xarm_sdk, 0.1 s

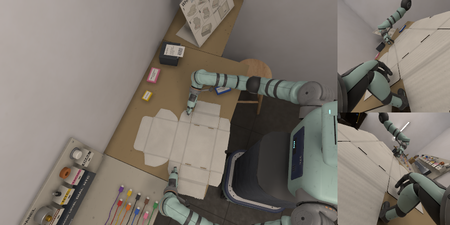R 558 -197 825, 5 23 -97, 20 95 23, 30, tips 18 9 91, 13 66 91, 5 37 62. L 559 174 825, 5 -23 -97, -20 95 -23, 29, tips 18 -10 91, 13 -67 92, 5 -37 63. Base. Camera 480 263 1977, 16 -34 -93, -97 -25 -8
right.set_servo_cartesian([557.9, -197.0, 825.2, 166.5, 0.3, 168.0])
right.set_gripper_position(315)
right.move_thumb(17.6, 9.2, 90.8)
right.move_index(13.1, 66.5, 91.2)
right.move_middle(5.3, 36.8, 62.5)
left.set_servo_cartesian([558.6, 173.6, 825.0, -166.4, -0.2, -167.9])
left.set_gripper_position(310)
left.move_thumb(17.9, -9.8, 90.7)
left.move_index(13.0, -66.9, 91.6)
left.move_middle(4.9, -36.7, 62.7)
base.move(0.0, 0.0, 0.0)

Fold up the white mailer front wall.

right.set_servo_cartesian([573.3, -186.0, 821.5, 166.1, 0.1, 167.9])
right.set_gripper_position(322)
right.move_thumb(17.9, 8.7, 90.6)
right.move_index(12.7, 66.6, 91.2)
right.move_middle(5.3, 36.8, 63.0)
left.set_servo_cartesian([573.5, 161.4, 821.8, -166.0, -0.4, -167.8])
left.set_gripper_position(320)
left.move_thumb(17.8, -9.2, 90.6)
left.move_index(13.1, -66.2, 91.0)
left.move_middle(4.9, -36.7, 62.6)
base.move(-0.3, 0.0, 0.0)
